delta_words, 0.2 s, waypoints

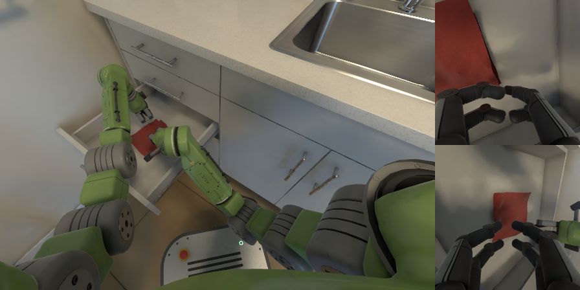R -219 572 381, -48 74 48, -57 -67 47, 15, tips 19 -16 146, 18 15 146, -18 15 147, -18 -15 147. L -330 616 571, 6 96 26, -51 -19 84, 0, tips 0 0 146, 18 -11 108, -18 -11 108, -18 11 108. Camera 1150, 0 84 54, 100 0 0

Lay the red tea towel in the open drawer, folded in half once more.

R right 19 up 38 near 12 tipnear 2 ccw 3 tipright 5 open 1t500500500i500501500m500501500r500499500 L right 0t500499499i500500500m500500501r500500500
